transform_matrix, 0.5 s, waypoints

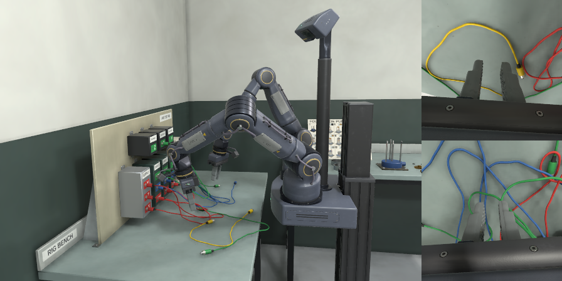R 441 -83 129, 19 -9 -98, 37 93 -1, 17. L 468 253 108, -18 -8 -98, 37 -93 1, 22. Base. Camera 137 1500 574, 20 -97 -16, -98 -20 -2
right matrix: -0.909 0.370 0.193 0.441 0.359 0.929 -0.089 -0.083 -0.212 -0.012 -0.977 0.129; gripper: 0.017
left matrix: 0.910 0.372 -0.185 0.468 0.363 -0.928 -0.082 0.253 -0.202 0.008 -0.979 0.108; gripper: 0.022
base: 0.000 0.000 0.000

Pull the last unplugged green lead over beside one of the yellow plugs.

right matrix: -0.918 0.345 0.194 0.425 0.336 0.938 -0.081 0.041 -0.210 -0.009 -0.978 0.095
left matrix: 0.910 0.372 -0.185 0.467 0.363 -0.928 -0.082 0.253 -0.202 0.008 -0.979 0.108
